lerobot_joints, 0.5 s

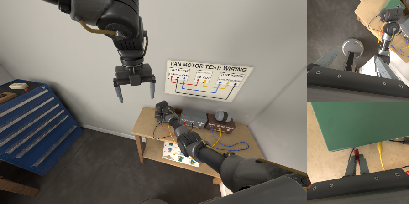R joints 41 -1 -9 52 -10 -85 38, 672 -212 60, 13 -6 -99, -36 -93 0, 11. L joints 144 -7 -120 91 -50 53 -167, 456 -26 525, 0 0 -100, 0 -100 0, 110. Torso joints 866. Camera 132 -19 771, 74 -17 -65, -22 -98 0
{"right_j1.pos": 40.5, "right_j2.pos": -0.8, "right_j3.pos": -8.6, "right_j4.pos": 52.4, "right_j5.pos": -10.0, "right_j6.pos": -85.5, "right_j7.pos": 38.3, "right_grip.pos": 10, "left_j1.pos": 144.4, "left_j2.pos": -6.5, "left_j3.pos": -120.0, "left_j4.pos": 91.2, "left_j5.pos": -49.7, "left_j6.pos": 53.1, "left_j7.pos": -167.2, "left_grip.pos": 100, "t1.pos": 865.8}

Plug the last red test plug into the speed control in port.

{"right_j1.pos": 41.9, "right_j2.pos": -0.7, "right_j3.pos": -8.4, "right_j4.pos": 49.9, "right_j5.pos": -9.9, "right_j6.pos": -84.3, "right_j7.pos": 38.0, "right_grip.pos": 0, "left_j1.pos": 144.3, "left_j2.pos": -6.7, "left_j3.pos": -120.2, "left_j4.pos": 90.9, "left_j5.pos": -49.6, "left_j6.pos": 53.2, "left_j7.pos": -167.4, "left_grip.pos": 100, "t1.pos": 865.8}
